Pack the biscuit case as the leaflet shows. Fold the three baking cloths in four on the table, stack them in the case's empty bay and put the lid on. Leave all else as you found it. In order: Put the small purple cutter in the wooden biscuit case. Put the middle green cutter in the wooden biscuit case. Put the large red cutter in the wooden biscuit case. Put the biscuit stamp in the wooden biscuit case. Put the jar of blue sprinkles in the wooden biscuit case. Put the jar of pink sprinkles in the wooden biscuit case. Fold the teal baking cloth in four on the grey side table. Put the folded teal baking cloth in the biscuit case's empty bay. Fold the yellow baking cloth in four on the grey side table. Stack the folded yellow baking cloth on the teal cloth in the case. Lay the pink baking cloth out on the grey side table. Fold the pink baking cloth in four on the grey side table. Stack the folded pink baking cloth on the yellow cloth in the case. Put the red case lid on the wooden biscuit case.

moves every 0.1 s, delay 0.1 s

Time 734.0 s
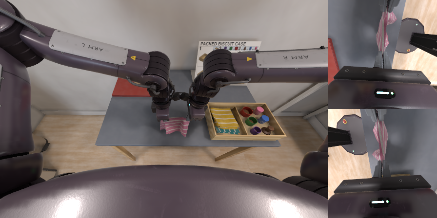C557 R529617313492600500499500600003e602529292 L501618313508600500501500400003e427522304 E500556

hold
R500499499
hold
L499500498
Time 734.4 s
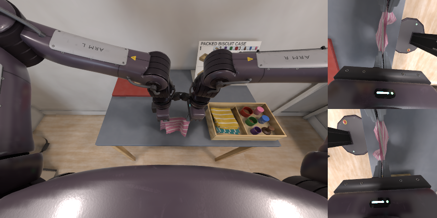C557 R529617313492600500499500600003e602529291 L501618313508600500500500400003e427522303 E500556

L498500498
hold
hold
hold
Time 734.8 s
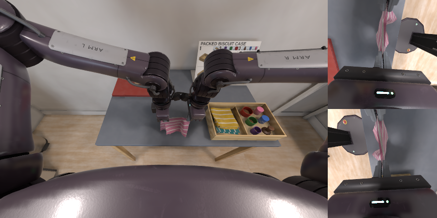C557 R529617313492600500499500600003e602529291 L501618313508600500500500400003e426522303 E500556

hold
hold
hold
R500500499498501500500e498497501 L499500499498500500500
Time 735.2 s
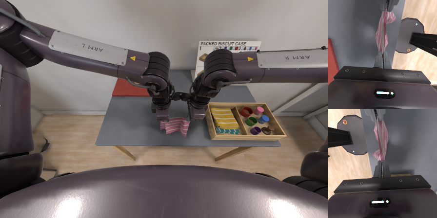C557 R529617313492600500499500600003e602529291 L501618313508600500501500400003e426522303 E500556

R499501499495501500500 L499501499495500500500
R499502500491500500500 L499502500491501500500
R500503500488500500500e488498508 L499503500488501500500
R500504500486500500500e485494509 L499504500486500500500
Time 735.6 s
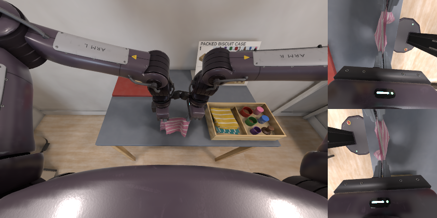C557 R529618314492599492500508600003e600529293 L501619313508599492500492400003e427523304 E500556

R499503500485500500500e482497511 L499504500485500500500
R499503500485500499500 L499503500485500500500
R500503501486500499500e479500513 L499503501485500500500
R500505505489500500500e479496511 L499505506489500500500
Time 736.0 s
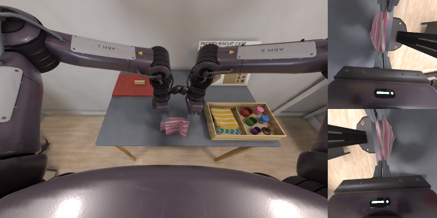C557 R529620314492595470500530595003e594527297 L501620313508595470500470405003e430527306 E500556

R500507510494500500500e480498510 L499508510494500500500
R500508512496500500500 L499508512497500500500
R500508513497500500500 L499508513497500500500
R500508513 L499508513
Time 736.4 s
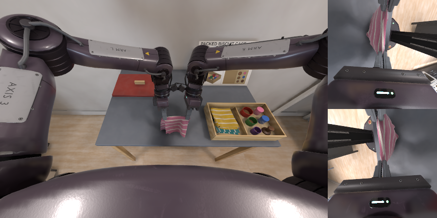C557 R529623318492591459500541591003e586527301 L501624318508591459500459409003e435530308 E500556

R500508514 L499508514501500500500
R500508514503500500500 L499508514503500500500
R500508515504500500500 L499508515504500501500
R500509515504500500500 L499509515504500501500
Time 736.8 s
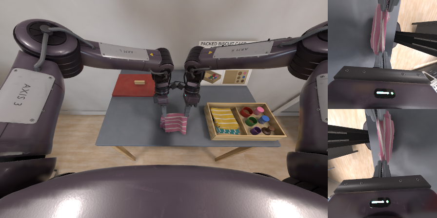C557 R529627324492591459500541591003e582530303 L501627324509591459500459409003e440533308 E500556

R500510515505500499500 L499510514505500500500
R500511515506500499500 L499511515506500500500
R499512515506500500500 L499512515506500500500
R499512514506500500500 L499513514506500500500
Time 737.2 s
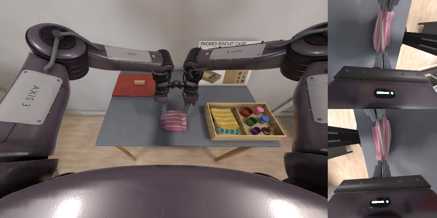C557 R529632332493593465500535594003e579532305 L501632331508594466500465406003e442534309 E500556

R500513514507500500500 L499513515507500500500
R500513515507500500500 L499513515507500500500
R500513515507500500500 L499513514507500500500
R500513514507500500500 L499514513507500500500
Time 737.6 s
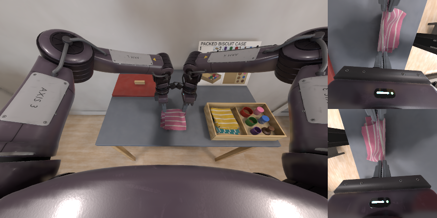C557 R529638339492596474500526597003e578535306 L501638339508596474500474403003e444537310 E500556

R500514514507500500500 L499514514507500500500
R500514514507500500500 L499514514507500500500
R500514513507500500500 L499514513507500500500
R500513513507501500500 L499514514507500500500e505506501
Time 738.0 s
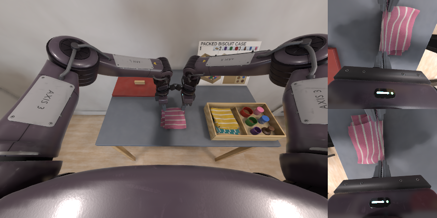C557 R529644345492598484499516599003e578538306 L501645345508598484500484401003e445541310 E500556

R500513513507501500500 L499513514507500500500
R500511512507500499500 L499510512506500500500
R500508510505500499500 L499508510505500500500
R499506509504500500500 L499507509505500500500
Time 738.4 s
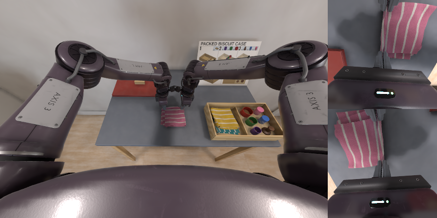C557 R529650352492600494500506600003e577541307 L501651351508599494500494400003e446543310 E500556

R500505508504500500500 L499506507504500500500
R500503505503500500500e499509501 L499503504503500500500
R500502502502500500500e502510501 L499502502
R500501501e500507501 Le502508500
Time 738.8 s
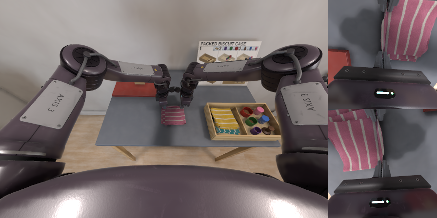C557 R529653355492600499500501600003e577544307 L501653355508600499500499400003e447545310 E500556

L499501500
hold
hold
hold
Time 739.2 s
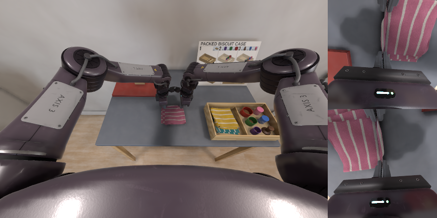C557 R529653356492600500500500600003e577545307 L501654356508600500500500400003e447546310 E500556

R500499499500500500535 L498500500501500500535
R500498501 L498499501
R500498504 L499498503
R500498506 L499498505
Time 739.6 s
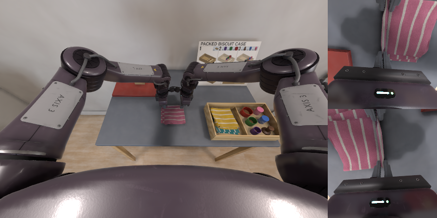C557 R529653357492600500500500600016e577545307 L501653356508600500500500400004e447546311 E500556

R499498506 L500498506
R499497505 L500497506
R500497504 L499497504
R500496502 L499496501
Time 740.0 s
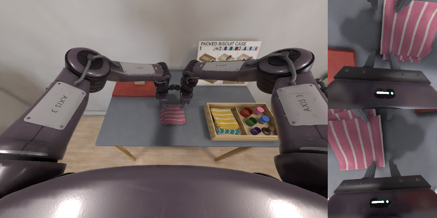C557 R529652360492600500500500600038e575546308 L501653359508600500500500400038e449547310 E500556

R499494500 L499494500
R499492499 L500492499500500500500
R500491498 L500491498
R500490498 L499490498
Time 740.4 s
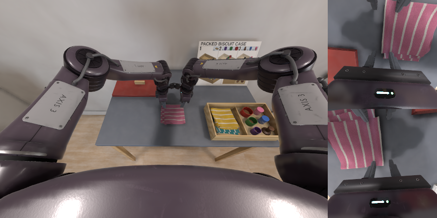C557 R529650360492600500500500600038e575545308 L501650360508600500500500400038e449546310 E500556

R499492499 L498492499
R499494499 L499495499
L499497499
hold
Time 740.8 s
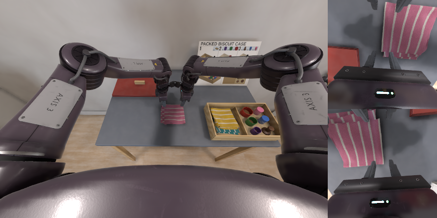C557 R529647360492600500500500600038e576543307 L501648360508600500500500400038e448544310 E500556

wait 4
R499499498
hold
hold
hold
R500502499 L499502498
R500505498 L499505497
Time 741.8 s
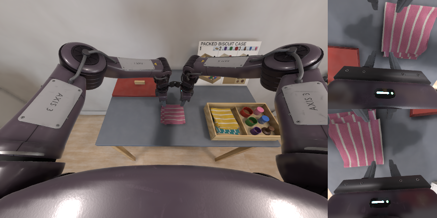C557 R529647360492600500500500600038e576543307 L501648360508600500500500400038e448544310 E500556

R499508497 L499508497
R499510498 L499510497
R500511498 L499511497
R500511497 L499511498
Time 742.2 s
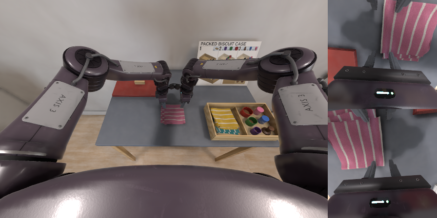C557 R529651360492600500500500600038e576545308 L501652359508600500500500400038e448546310 E500556

R500508498 L499508498
R500504499 L499504498
L500501498
hold
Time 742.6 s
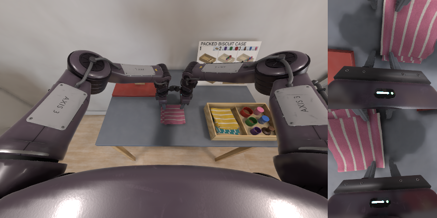C557 R529655359492600500500500600038e575547308 L500655359508600500500500400038e449549310 E500556

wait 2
R500499498500500500494 L499500499500500500494
hold
R499499499
hold
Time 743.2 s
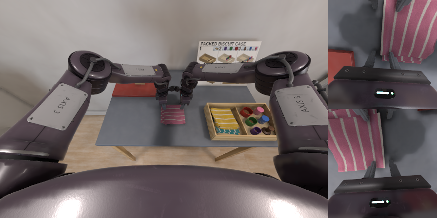C557 R529655359492600500500500600038e575547308 L500655359508600500500500400032e449549310 E500556

hold
hold
R500499498501500500494 L499499498500500500494
R500499496 L499499496
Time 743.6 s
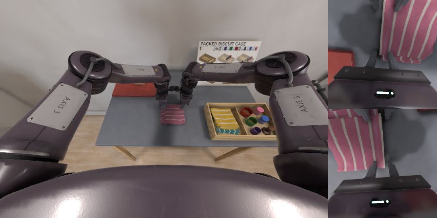C557 R529655359492600500500500600026e575547308 L500655359508600500500500400026e449549310 E500556

R500499495500500500494 L499499495500500500494
R500499495 L499500495
R500499495500500500494 L499500495501500500494
R499499495 L500499494
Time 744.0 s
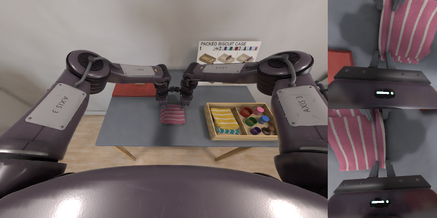C557 R529655358492600500500500600014e577547308 L500655357508600500500500400015e448548310 E500556

R499499495500500500495 L499499495500500500495
R499499495 L499500495
R500500495500500500497 L499500494500500500497
R500500495 L499500495
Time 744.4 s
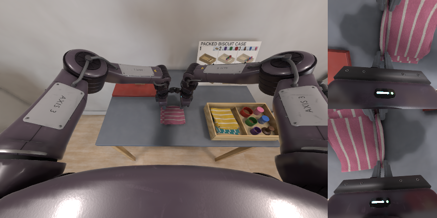C557 R529655356492600500500500600004e578547307 L501655356508600500500500400008e447548310 E500556

R500500496500500499497 L499500496e503499500
hold
R500500498500500500500 L499500498500500500497
R500500498500500500504 L499500499500500500504
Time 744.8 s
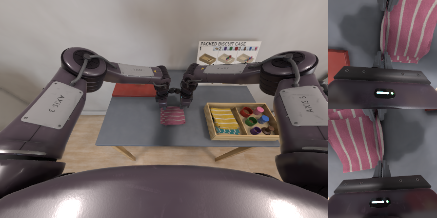C557 R529654355492600500500500600003e578547307 L501655355508600500500500400006e446547311 E500556

L499500499500500500504
R500501499
L499500499500500500504
hold
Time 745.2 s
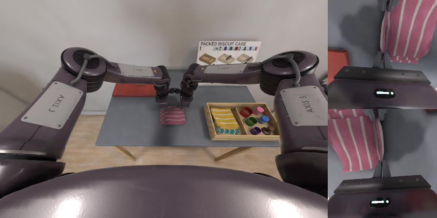C557 R529655355492600500500500600003e578547307 L501655355508600500500500400006e446547311 E500556

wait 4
R500498498 L499498498
R500495497 L499495497
R501490496e501493499 L499490496
R500485494e501490499 L499485495
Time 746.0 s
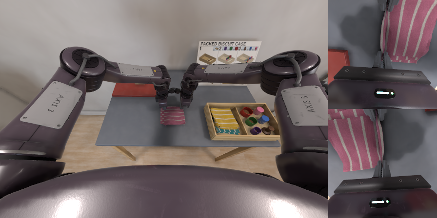C557 R529654355492600500500500600003e579546307 L501654354508600500500500400006e446546310 E500556

R500482491e504490498 L499482491
R500481488e506490497 L499480488
R500481484e510491495 L499481484
R500478482e510488494 L499479482
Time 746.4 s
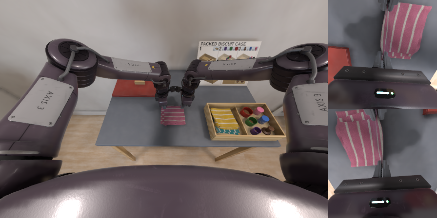C557 R529647351492600500500500600003e582541305 L501647351508600500500500400006e442541310 E500556

R500478480 L499478480
R499478480 L498478480
R500478480 L499478480
R500478480 L499479480
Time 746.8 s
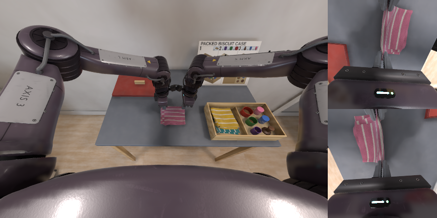C557 R529637343492600500500500600003e588535302 L500637343508600501500501400006e436534309 E500556

R500478480 L499479480e494486496
R500479481 L500478480
R501477481 L501477481
R502476481 L501477481
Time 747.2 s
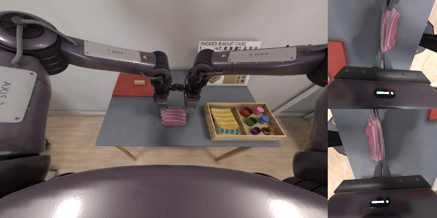C557 R529628335492600500500500600003e593531298 L501628335508600501500501400006e432528307 E500556

R503476482 L502476482
R504475482e509488489 L504475482
R505474482e509487488 L504474483
R505474483e509489488 L505474483
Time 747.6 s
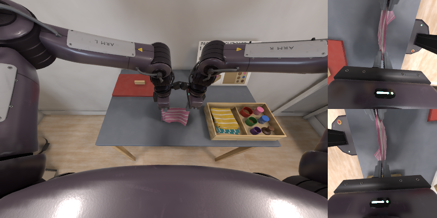C557 R531617327492600500500500600003e598526293 L502618327508600501500500400006e430523304 E500556

R506475484e508487487 L506475483
R507475485e507482484 L507475484
R509476487e507483483 L508476487
R510478489e507485483 L509478489
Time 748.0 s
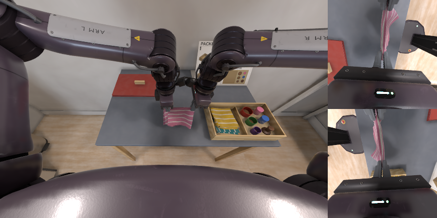C557 R534606321492600500500500600003e602519286 L505606321508600500500500400006e429517302 E500556

R510480491e506486484 L509480491
R509483493e505490487 L509483493
R506488495e504495492 L506489495
R503493496 L503493497
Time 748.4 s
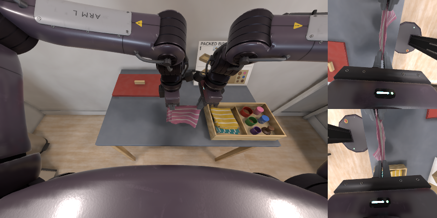C557 R538597317492600500500500600003e606514279 L509598317508600500500500400006e432513301 E500556

R501496498 L500496498
hold
hold
hold
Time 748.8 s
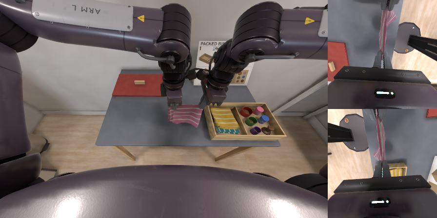C557 R539596317492600500500500600003e606513277 L510596316508600500500500400006e433512300 E500556

hold
B500499500
B500493500
B499483500
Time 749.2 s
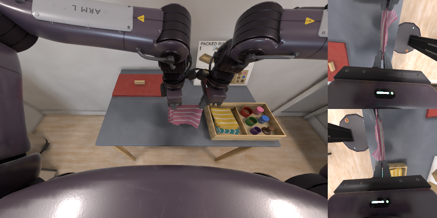C557 R539596317492600500500500600003e607513277 L510596316508600500500500400006e433512300 E500556

B499472500
B499464500
B499456500
B498450500
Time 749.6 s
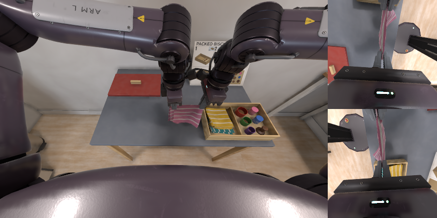C557 R540595317493600500500500600003e608513277 L511596316509600500500500400006e435512300 E500556

B498446501
B499444501
B499443500
B498444500
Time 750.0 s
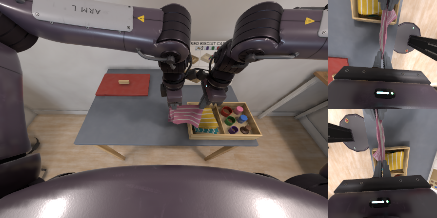C557 R539595317492600500500500600003e607513277 L510596316508600500500500400006e433512300 E500556

B498447500
B498451501
B499457500
B499464500
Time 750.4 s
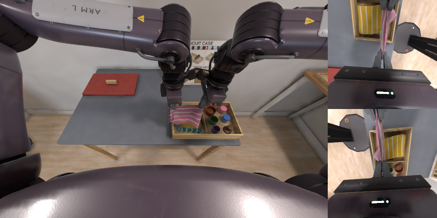C557 R539596317492600500500500600003e606513277 L510596316508600500500500400006e432512300 E500556

B499473500
B499482501
B500492500
hold
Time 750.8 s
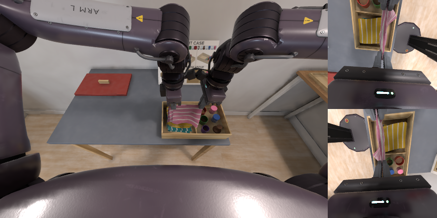C557 R538596317492600500500500600003e605513278 L509596316508600500500500400006e431512300 E500556

hold
hold
hold
hold
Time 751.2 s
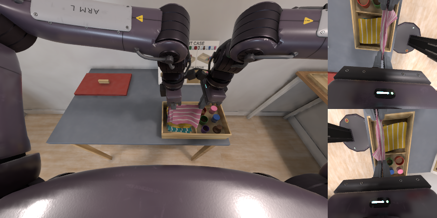C557 R539595317493600500500500600003e607513277 L510596317508600500500500400006e433512300 E500556

hold
hold
hold
hold
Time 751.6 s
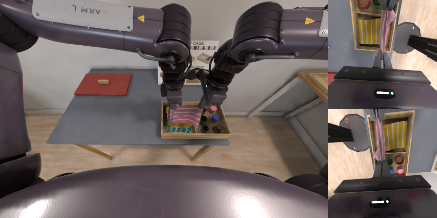C557 R539596317492600500500500600003e606513277 L510596316508600500500500400006e433512300 E500556

hold
R499502499 L499502499
R499506500 L499505500
R498511501 L498511501
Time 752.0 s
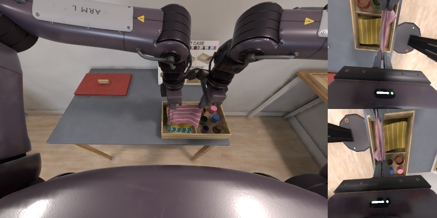C557 R539596317492600500500500600003e606513278 L510596317508600500500500400006e433512300 E500556

R497515501 L496515502
R496517502 L496517502
R495517502 L496517501
R496517501 L496517501
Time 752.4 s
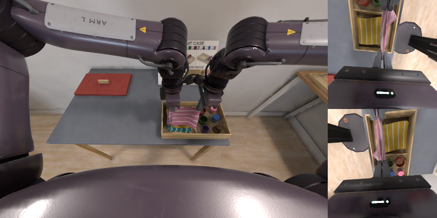C557 R538602318492600500500500600003e605516280 L509603318508600500500500400006e433516302 E500556

R496518501 L496517501
R497517499499500500500 L497517499499500500500
R498515496497500500500 L498515496497500500500
R498513493496500500500e496502506 L498513494496500500500
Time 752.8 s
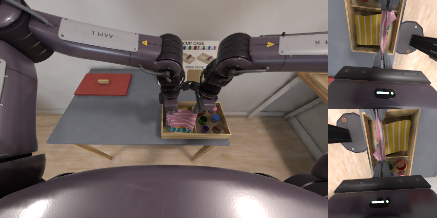C557 R537610318493600500500500600003e604519284 L508610318508600500500500400006e433520304 E500556

R499512492495500500500 L498512492495500500500
R499511493495500500500 L499512493494500500500
R499512496494500500500 L499512496494500500500
R500512501494500500500 L499512500495500500500e505506503
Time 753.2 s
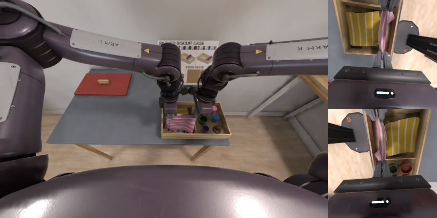C557 R537616316492599492500508600003e603520287 L508616316508599492500492400006e433524306 E500556

R499511505495500500500 L499511504495500500500
R499510507497500500500 L499509508496500499500
R499509509498500500500 L499509510
R499509511 L499509511
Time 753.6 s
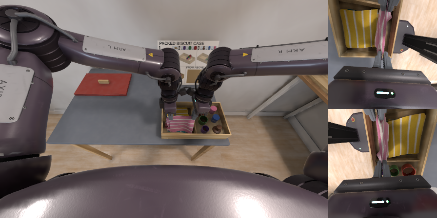C557 R537622318492598484500516599003e599523291 L508622318508598484500484401006e435527307 E500556

R500509512501500500500 L499509511
R500509513 L499508513501500500500
R500509513502500500500 L499508513502500500500
R499510513 L499509513
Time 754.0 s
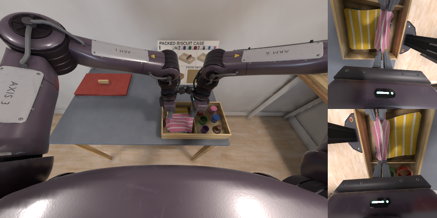C557 R537626324492598484500516599003e597525294 L508626323508598484500484401006e437530308 E500556

R499510513502500499500 L499509513502500500500
R499510513503500499500 L499509513503500500500
R499510512504500500500 L499509513503500500500
R499511512504500500500 L499509512503500500500
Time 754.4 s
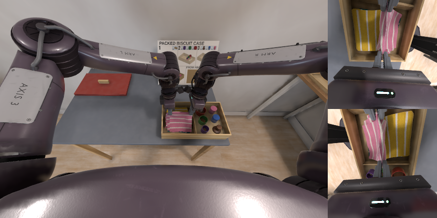C557 R537631330493599487500513599003e594528296 L508630330508599487500487401006e440532308 E500556

R500511512503500500500 L499510511504500500500
R500511512503500500500e497515506 L499510512504500500500
R499511512504500500500e498514505 L499510512504500500500
R499511512504501500500 L499510512503500500500
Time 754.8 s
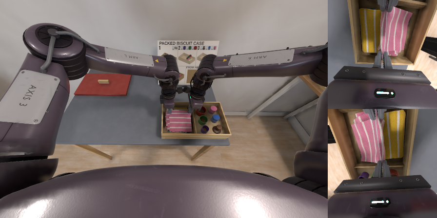C557 R537636336492599492499508600003e593532298 L508635335508599492500492400006e442534309 E500556

R500511512503500500500 L499509512503500500500
R500510510503500500500 L499508510503500500500
R499508508 L499507508503500500500
R499506507502500500500 L499506507
